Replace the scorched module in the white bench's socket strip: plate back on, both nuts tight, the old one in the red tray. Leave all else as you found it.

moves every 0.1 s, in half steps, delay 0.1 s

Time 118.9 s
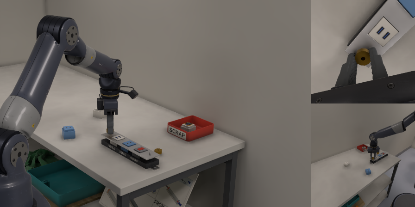C520 R462684677501600501503501400024e429583612

R499500497500602500500
R499500497500604500500
R499500497500604500500
R499500497500602500500
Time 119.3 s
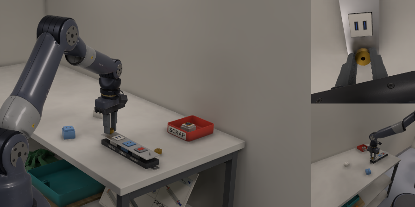C520 R462684677501600501431501427024e429583612

R499500497500602500500
R499500497500606500500
R499500497500596500500
R499500497500558500500
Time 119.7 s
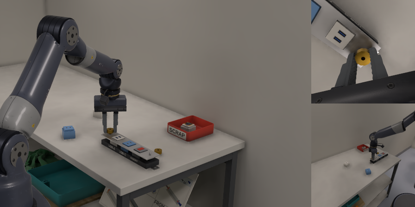C520 R462684677500600501400500497024e429583612

R499500497500520500500
hold
hold
R499500497500454500510
